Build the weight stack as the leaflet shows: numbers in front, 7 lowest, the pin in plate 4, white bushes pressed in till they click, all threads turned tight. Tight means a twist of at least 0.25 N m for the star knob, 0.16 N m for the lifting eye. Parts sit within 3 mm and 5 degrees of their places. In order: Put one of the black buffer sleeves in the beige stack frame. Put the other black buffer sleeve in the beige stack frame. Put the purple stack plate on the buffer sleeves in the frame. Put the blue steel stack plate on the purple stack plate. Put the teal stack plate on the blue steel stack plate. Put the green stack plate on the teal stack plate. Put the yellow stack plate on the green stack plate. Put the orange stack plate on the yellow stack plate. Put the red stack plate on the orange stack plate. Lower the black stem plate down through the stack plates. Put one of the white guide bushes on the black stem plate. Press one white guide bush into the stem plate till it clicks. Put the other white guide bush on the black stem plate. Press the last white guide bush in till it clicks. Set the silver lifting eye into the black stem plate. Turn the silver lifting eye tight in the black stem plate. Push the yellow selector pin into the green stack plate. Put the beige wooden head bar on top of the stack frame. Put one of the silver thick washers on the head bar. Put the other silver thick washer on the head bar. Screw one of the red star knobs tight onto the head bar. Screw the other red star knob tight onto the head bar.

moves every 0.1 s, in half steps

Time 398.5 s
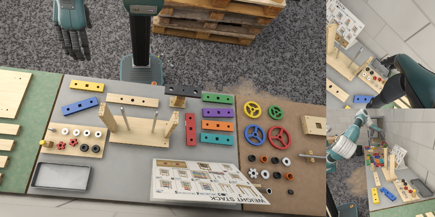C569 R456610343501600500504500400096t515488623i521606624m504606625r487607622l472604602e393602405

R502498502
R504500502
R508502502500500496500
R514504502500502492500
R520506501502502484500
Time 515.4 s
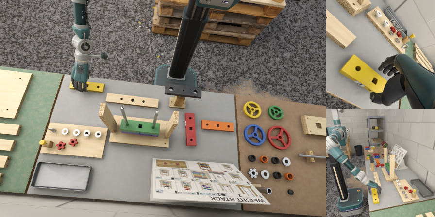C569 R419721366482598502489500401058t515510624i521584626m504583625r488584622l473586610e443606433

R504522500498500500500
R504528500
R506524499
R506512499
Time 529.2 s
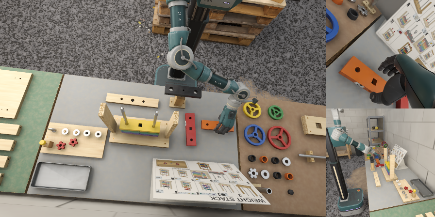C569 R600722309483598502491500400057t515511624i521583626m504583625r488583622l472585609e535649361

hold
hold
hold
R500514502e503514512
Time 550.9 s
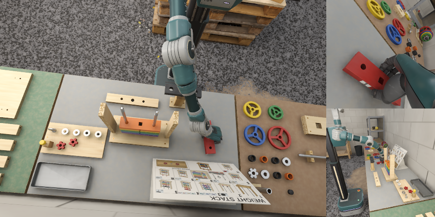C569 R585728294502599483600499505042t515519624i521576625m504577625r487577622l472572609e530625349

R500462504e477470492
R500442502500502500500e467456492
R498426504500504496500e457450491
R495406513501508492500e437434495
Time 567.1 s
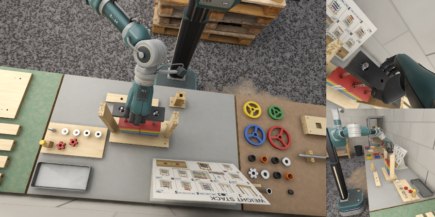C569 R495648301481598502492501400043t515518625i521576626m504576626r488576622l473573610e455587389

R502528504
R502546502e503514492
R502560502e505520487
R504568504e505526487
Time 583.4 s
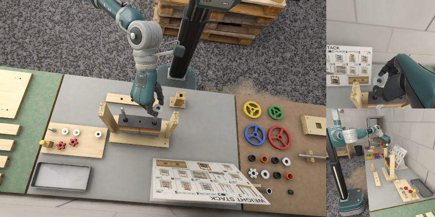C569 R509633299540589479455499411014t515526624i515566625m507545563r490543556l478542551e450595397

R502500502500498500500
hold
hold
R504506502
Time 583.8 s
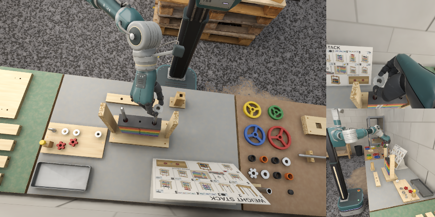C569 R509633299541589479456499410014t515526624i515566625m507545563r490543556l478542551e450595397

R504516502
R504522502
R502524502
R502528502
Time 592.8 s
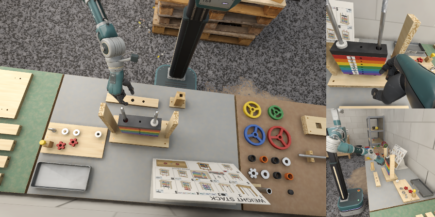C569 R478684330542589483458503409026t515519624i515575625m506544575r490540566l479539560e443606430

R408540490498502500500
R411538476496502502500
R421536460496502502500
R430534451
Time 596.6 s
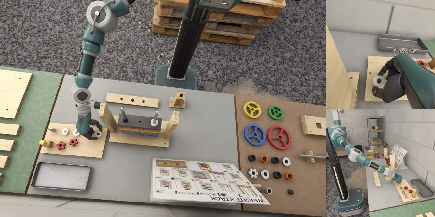C569 R442721297540589480457499410016t515524624i515568625m507544574r490540566l479539560e459637394

Rt501511498i502488497m500500497r500500498l500500498
Rt502519495i503483494r499500497
Ri502483495m499500497l500500497
Rt501519495i502483495m500500497r500500497l501500497
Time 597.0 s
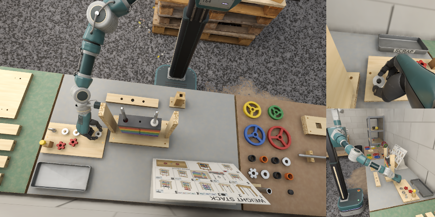C569 R442721297540589480457499410013t515526624i516565625m507544571r490540564l479539557e459637394

Rm500500497r500500497
Rm500500497r500500497l501501498
Ri503482494m500500497r500500497l500500498
hold
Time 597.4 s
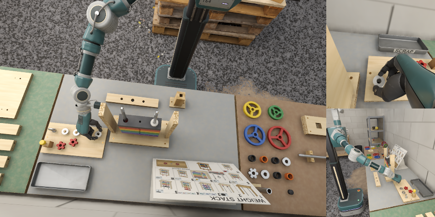C569 R442721297540589480457499410013t515527624i516566625m507544568r490540560l479540554e459637394

Rt502518495m500500497r500501497l500500498
hold
R502496504m500500497l500501498
hold
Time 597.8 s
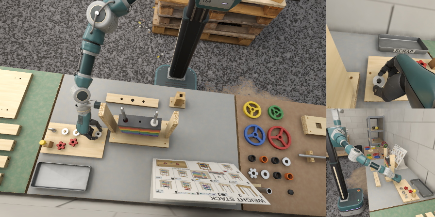C569 R441720297540589480457499410013t515527624i516566625m507544564r490540557l479540552e459637394

Rm500501498r500501499l500501499
hold
hold
R502478502t503518495r499501499l500501499
R502456502
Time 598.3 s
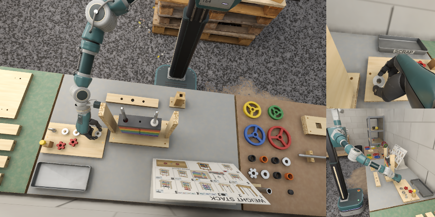C569 R441718297540589480457499410014t515527624i516566625m507545562r490542556l478541551e458636395

R500436504500502500500
R501426506500506500500
R497412508500516500500
R495406511500522500500
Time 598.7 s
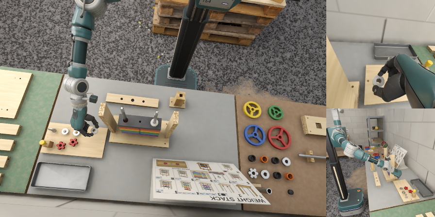C569 R440702298538589477450499414014t516527624i516565625m507545562r490542556l478542551e451622400

R493406513500526500500e475402515
R492414515502526498500
R494414515502526498500
R494406519502528498500e485460544
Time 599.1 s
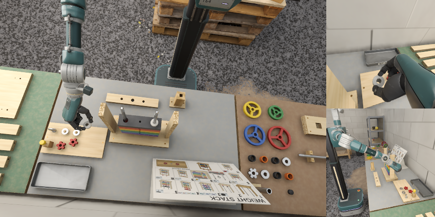C569 R438687300535589471436500423014t516527624i516565625m507545562r490542556l478542551e447604405

R494394519500532500500e482480554
R496390519500534500500e489484547
R507390513500536500500
R525394511502536500500
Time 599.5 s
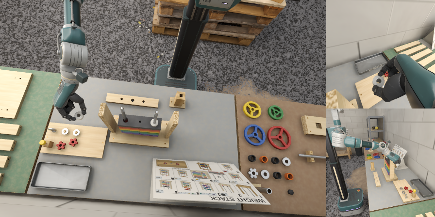C569 R437664303527589463419500441014t516527624i516565625m507545562r490542556l478542550e444599416

R543400509502534500500
R563408507502532500500
R579420505502530500500
R593434502502526500500
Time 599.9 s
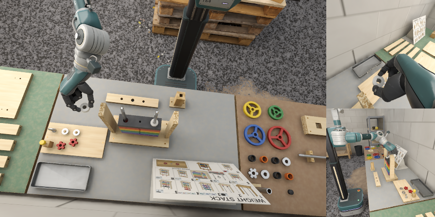C569 R450643304516589457406500465014t516527624i516565625m507545562r490542556l478542550e444596415

R600446499502524500500e514470448
R606452498502522500500e519464440
R604456499502520500500e525464435
R597466499504518498500e529468434
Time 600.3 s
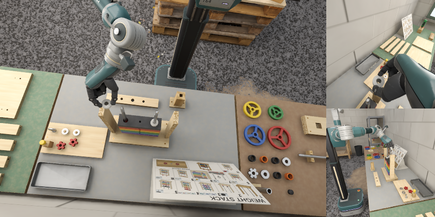C569 R470633303509589455402500480014t516527624i516565625m507545562r490542556l478542550e448589403

R580478499504514498500
R554500500502508500500
R528518503502504500500
R510516503
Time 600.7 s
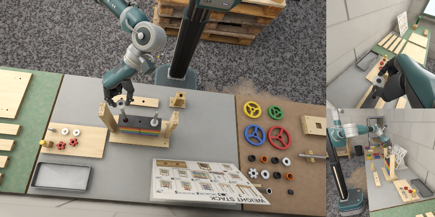C569 R480633303507589456401501486014t516527624i516565625m507545562r490542556l478542550e453586394

hold
hold
Ri502483495r500501500
hold
hold
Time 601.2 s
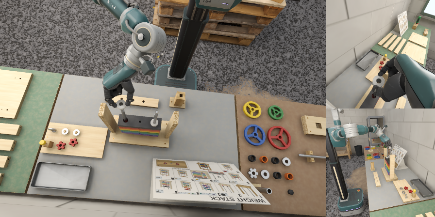C569 R480634303507590456401501486014t516527624i516566625m507545562r490543556l478542550e453587394

R502500502
hold
R502500502
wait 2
R502506502
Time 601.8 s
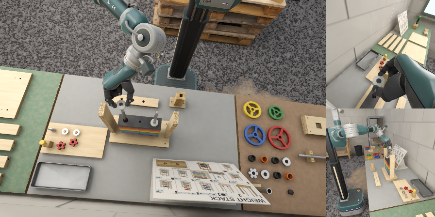C569 R480634303507590456401501486014t516527624i516566625m507545562r490543556l478542550e453587394

R500514502
R500522502
R500524502
R502528502
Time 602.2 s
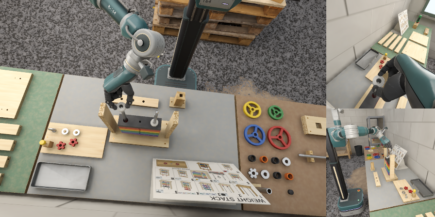C569 R479639303507590456401501486014t516527624i516566625m507545562r490543556l478542550e453588393

R502530502498500502500
R502540504
R502550504496498502500e500512498
R502568502496494502500
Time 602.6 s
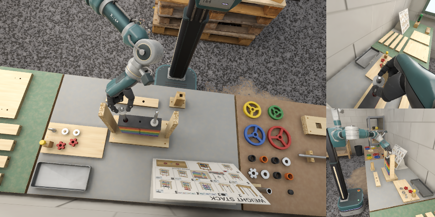C569 R479649303506589455401499485014t516527624i516566625m507545562r490543556l478542550e453591393

R502582502498490502500
R500592502500488500500
R500590502500488500500e498530498
R500570504500492500500
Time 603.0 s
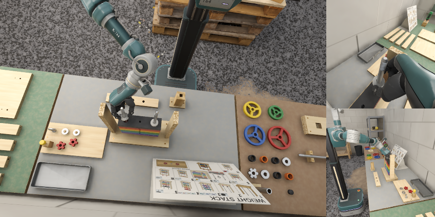C569 R479668303509589455403498477014t516527624i516566625m507545562r490543556l478542550e452598392

R502546504
R502528502500506500500
R502520502500512500500
R504516502500514500500
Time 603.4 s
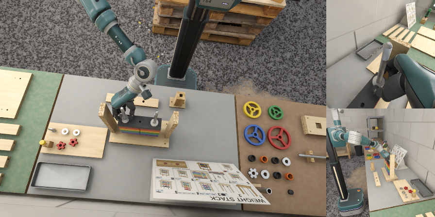C569 R479674303507589455402499482014t516527624i516566625m507545562r490543556l478542550e453601389

R504514504500514500500
hold
R502500502
hold
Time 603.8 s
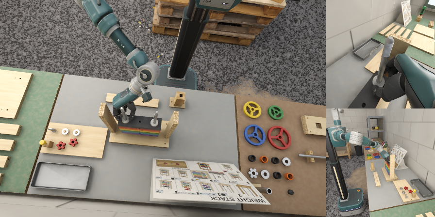C569 R479675303505589455401499486014t516527624i516566625m507545562r490543556l478542550e455602387

hold
hold
Rt502514496i501487496
Rt500505499i500496499
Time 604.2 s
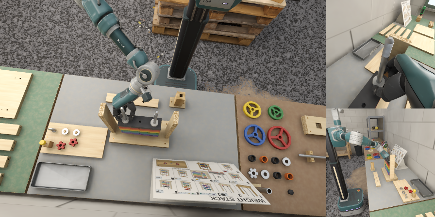C569 R479675303505589455401499486014t516527624i515566625m507545562r490543556l478542550e455602387

Rt500499500i500501500
Rt500499500i501501500
Rt500498500i501501500
Rt500498500i500502500
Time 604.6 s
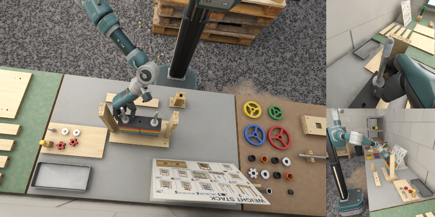C569 R479675303505589455401499486017t516525624i516568625m507545562r490543556l478542550e455602387

Rt500497500i500502500
Rt500498500i500502500m500500501
Ri500502500m500499505r500498503l500499501
R502492502500498498500t499500500i499502500m500498507r500498506l501498505
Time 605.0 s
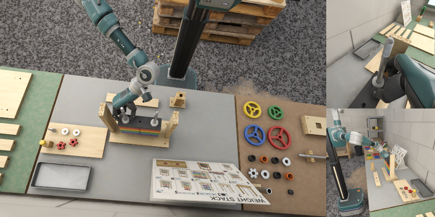C569 R479675303505589455401499486020t516522624i516571625m507544566r490541557l478541551e455602387

R502486502500498496500t499500500m500498508r500499505l500498504
R502484502499496494500m500500506r500500503l501499506
R504486502499496494500m500501504r500500502
R504490502500498496500m500500502r500500502l501500504
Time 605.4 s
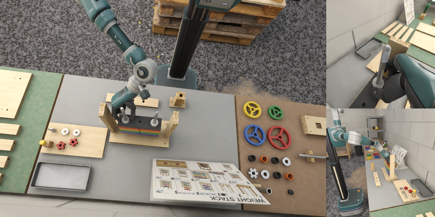C569 R479673303509589455401502484020t515522624i515572625m507543573r490541562l479539557e453601390

R502496502m500500502r500500502l500500502
Rr500500502
Rt500502500i500497500r500499503
Rt500508500i500492500
Rt500503500i500496500
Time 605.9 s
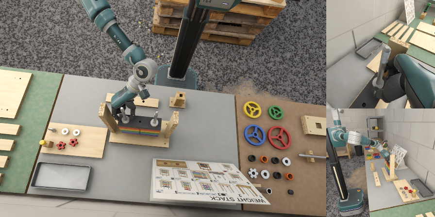C569 R479672303510589455401503484016t515525624i515569625m507543574r490540566l478539559e453601390

Rt500506499i501494499m500500499r500500499
Rt499500500i500498500m499500500r500501500
Rt500503500i500496500
hold
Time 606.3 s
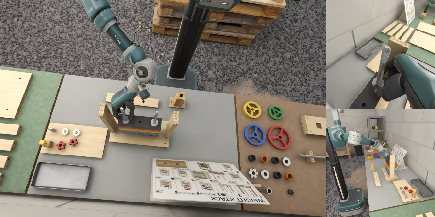C569 R479673303510589455401503484011t515528624i516565625m506543574r490540566l478539559e453601390

Rt500503500i500497500
Rt500503500i500498500
Rt501506499i501493498m500500499r500500499
Rt500500501i500499500m500501500r500499500
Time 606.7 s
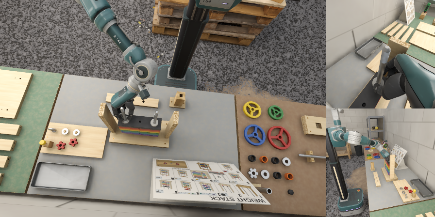C569 R479673303510589455401503484004t515533624i516560625m506543574r490541566l478539559e453601390

Rt500502499i500497499
Rt500508497i501491497m500500498r500500498l501500498
Rt499500500i500501500m500500501r500501500l501500500
Rm500500501
Ri499504501r500500501
Rt500499501
R502500502i499501501
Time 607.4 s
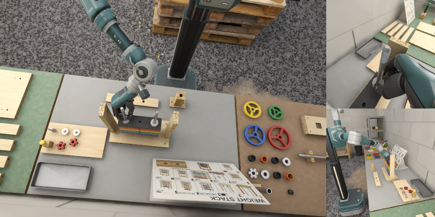C569 R479672303510589455401503484005t515533624i515561625m506544575r490540566l479539559e453601390

R502506502
R504512502i500499500
R504516502e505502493
R504518502502500500500e503500494
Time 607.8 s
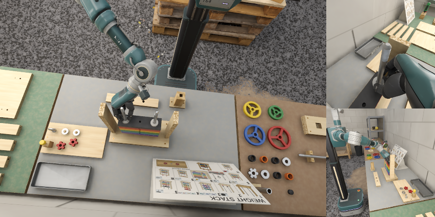C569 R479674303510588454401503484005t515532625i515561626m506544575r490540566l479539559e453601389

R504524502
R504530504
hold
R506526501t500501499
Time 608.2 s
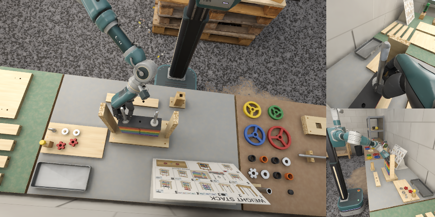C569 R479674303509588454401502484006t515532625i516561625m506544575r490540566l479539559e454601389

R506516501
R506504501t499502499
R506494501
R506486503i499499500
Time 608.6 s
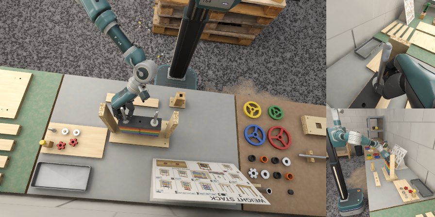C569 R479674303510589455401503484005t515533624i515562626m506544575r490540566l479539559e454601389

R506486503t500500501
R504490504
hold
hold
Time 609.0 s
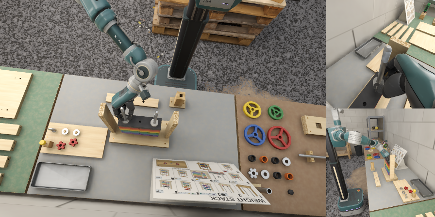C569 R480672303510589456401503484005t515533625i515561626m506544575r490540566l479539559e453600389

Ri500499499
hold
hold
R500498502
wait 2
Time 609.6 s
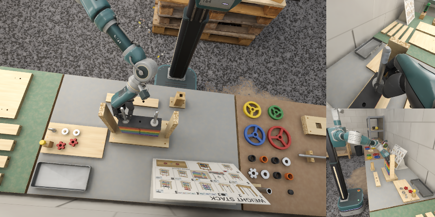C569 R479672303510589455401503484004t515533625i516560625m506544575r490540566l479539559e453600390

hold
R500488516
R498478532500498500500
R493478549502492502500e477492549
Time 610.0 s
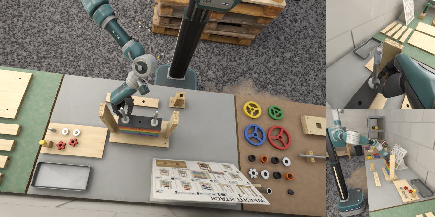C569 R479669307511589456402503483004t515533625i516560625m506544575r490540566l479539559e452600393

R488486556506486503500i500501501e473492561
R484502554509478505500e475498563
R481518548511470505500
R479530543513468507500
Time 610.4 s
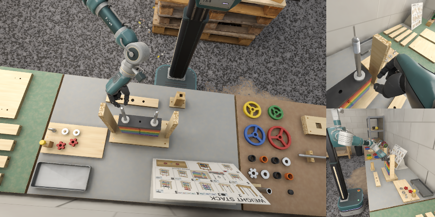C569 R475670317514592463405502469005t515533625i516561626m506544575r490540566l479539559e447599406

R475528533513468507500
R472526521513466509500
R465528514511466509500
R460528504509468509500
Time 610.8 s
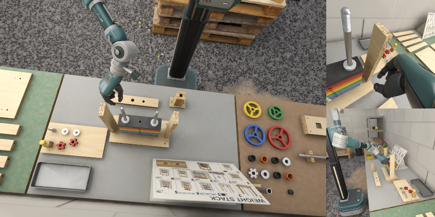C569 R468678323517596477417501444005t515533625i516561626m506544575r490540566l479539559e444601415

R457528497509468511500
R457528491511468511500
R457528489511468511500
R463522490507472509500
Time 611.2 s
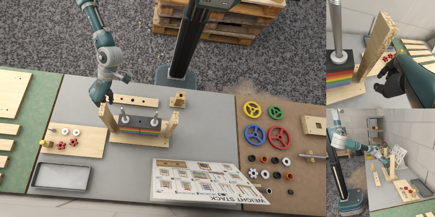C569 R458684321514598488432501426005t515533625i516561626m506544575r490540566l479539559e444602417

R471516495505478508500
R484508500
R496502500
hold
hold
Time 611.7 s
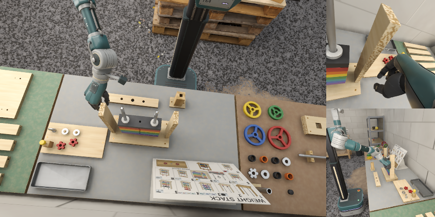C569 R455686321512599491438500422005t515533625i516561626m506544575r490540566l479539559e444602416

hold
B500499500
B501495500
B504488500
B508480500
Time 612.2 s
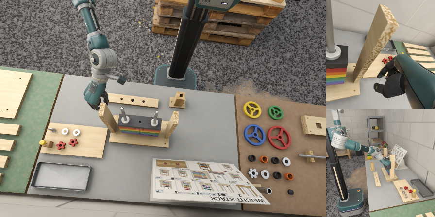C569 R453686320512599491438500422005t515533625i516561626m506544575r490540566l479539559e442602416

B511472500
B513465500
B514459500
B516456499
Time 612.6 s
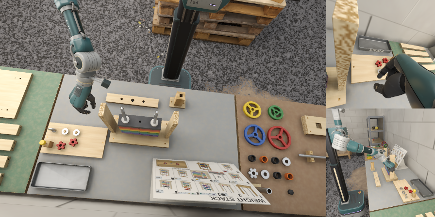C569 R438686316512599491438500422005t515533625i516561626m506544575r490540566l479539559e427602412

B517455499
B517455499
B516456500
B514460500
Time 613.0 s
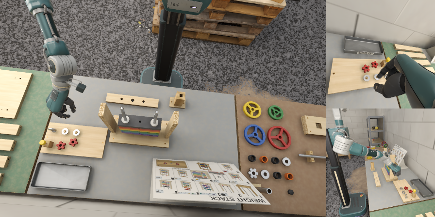C569 R418686311512599491437500422005t515533625i516561626m506544575r490540566l479539559e408602407

B513465500
B511471500
B508478500
B505486500
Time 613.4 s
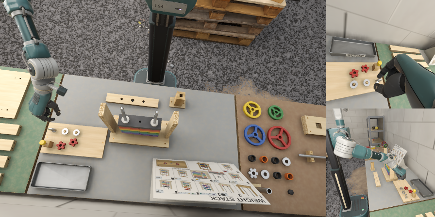C569 R404686308512599491437500422005t515533625i516561626m506544575r490540566l479539559e394602404

hold
hold
hold
Rt500499500i499502500 B500499500
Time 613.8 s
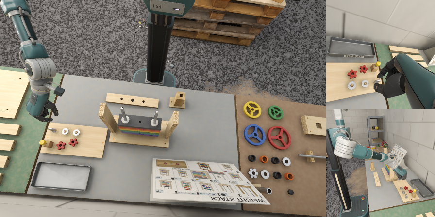C569 R404686308512599491437500422005t515533625i516561626m506544575r490540566l479539559e393602404

Rt500489502i499513502
Rt500474502i499528502
Rt501465500i499535499
Rt501467496i501528496
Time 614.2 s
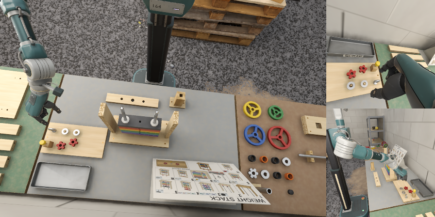C569 R403686308512599491437500422042t515509627i514588628m506544575r490540566l479539559e392602404

Rt501478496i501517496
Rt500489497
Ri500506498
hold
